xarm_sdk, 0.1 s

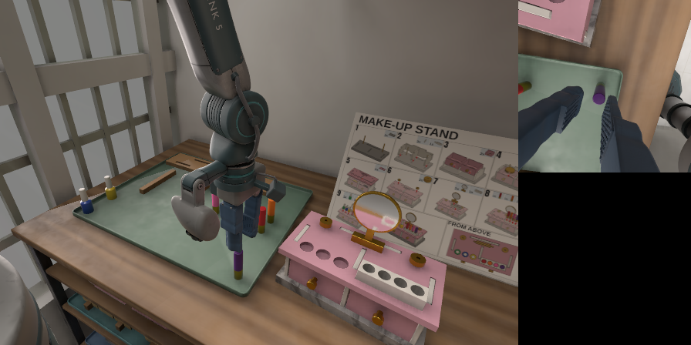R 440 -141 106, 0 -1 -100, -100 6 0, 28. Base. Camera 111 -376 483, 75 44 -49, 52 -85 4
arm.set_servo_cartesian([439.8, -141.3, 106.2, -179.8, -0.5, -93.4])
arm.set_gripper_position(264)
base.move(0.0, 0.0, 0.0)

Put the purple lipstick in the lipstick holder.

arm.set_servo_cartesian([438.9, -139.3, 101.4, -179.8, -0.1, -93.4])
